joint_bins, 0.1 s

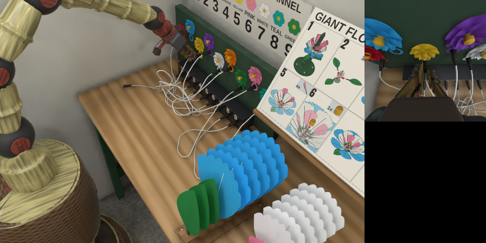R joints -17 9 35 83 -22 19 30, 748 184 133, 59 5 -81, 10 -100 1, 10. Torso joints 67. Camera 179 -831 919, 32 63 -71, 88 -48 -4

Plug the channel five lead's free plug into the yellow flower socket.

127 123 137 126 110 122 147 2 128
